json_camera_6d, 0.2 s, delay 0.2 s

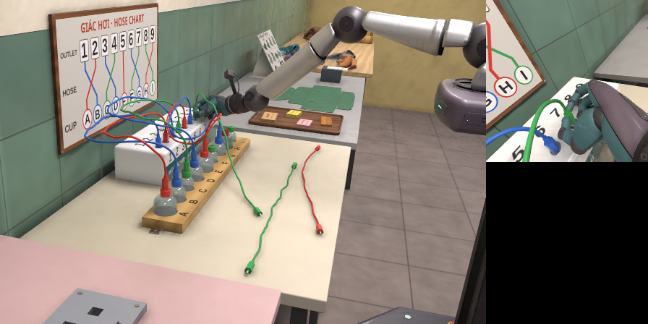R -165 -158 1655, -89 45 8, -13 -43 89, 2, tips 18 35 106, 19 57 107, 6 45 62, -11 43 55, -23 42 51. Base. Camera 566, 6 -93 -35
{"arm": {"position": [-0.165, -0.158, 1.655], "rotation": [-0.437, -0.781, -0.446, -0.134, -0.434, 0.891], "gripper": 0.002, "thumb": [0.018, 0.035, 0.106], "index": [0.019, 0.057, 0.107], "middle": [0.006, 0.045, 0.062], "ring": [-0.011, 0.043, 0.055], "little": [-0.023, 0.042, 0.051]}, "base": [0.000, 0.000, 0.000]}

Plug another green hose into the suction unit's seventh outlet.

{"arm": {"position": [-0.163, -0.151, 1.657], "rotation": [-0.517, -0.725, -0.455, -0.142, -0.452, 0.881], "gripper": 0.000, "thumb": [0.019, 0.047, 0.100], "index": [0.021, 0.044, 0.099], "middle": [0.006, 0.045, 0.061], "ring": [-0.011, 0.044, 0.054], "little": [-0.022, 0.042, 0.050]}, "base": [0.000, 0.000, 0.000]}
